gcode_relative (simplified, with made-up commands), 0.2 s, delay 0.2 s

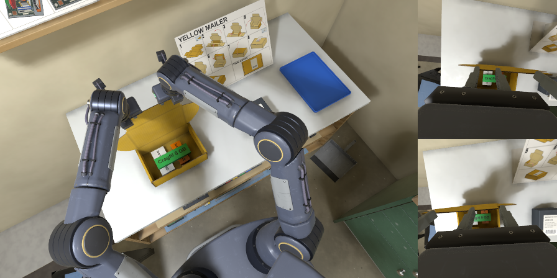R 628 -84 305, 34 5 -94, 1 -100 -5, 57. L 627 72 306, 34 -5 -94, 0 -100 5, 36. Base. Camera 125 23 1078, 36 -17 -92, -49 -87 -3

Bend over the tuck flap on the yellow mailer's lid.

T1 G91 G1 X-20.0 Y-0.1 Z-9.4 A0.0 B0.0 C0.0 S36.3
T2 G91 G1 X-19.7 Y0.0 Z-9.2
